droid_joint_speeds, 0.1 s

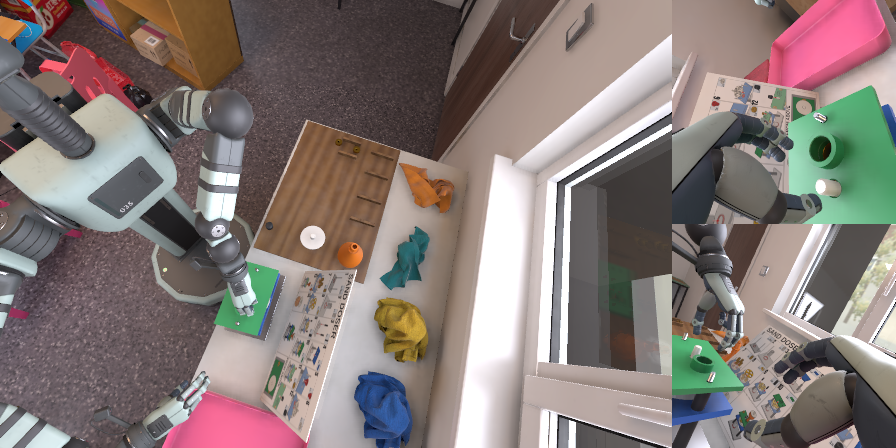R joints 106 54 37 71 -38 -61 -52, 533 -240 1006, -15 64 -75, 48 71 51, 50, tips 13 8 105, 20 71 105, 5 71 105, -8 34 55. L joints 132 5 47 110 30 7 -22, 487 -26 968, 2 5 -100, -83 56 1, 46, tips 13 -11 104, 20 -70 105, 5 -68 105, -8 -34 55. Torso joints 728. Base. Camera 677 -5 1829, -14 33 -93, 79 60 10

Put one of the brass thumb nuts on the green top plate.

[-0.01, 0.01, 0.01, -0.01, -0.01, -0.01, 0.00, 0.38, 0.000, 0.000, 0.000, 0.000, 0.000, 0.000, 0.000, 0.000, 0.000, 0.000, 0.000, 0.000, 0.23, 0.67, -0.33, 0.53, -0.14, 0.14, -0.28, 0.45, 0.000, 0.000, 0.000, 0.000, 0.000, 0.000, 0.000, 0.000, 0.000, 0.000, 0.000, 0.000, 0.002, 0.000, 0.000, 0.00]
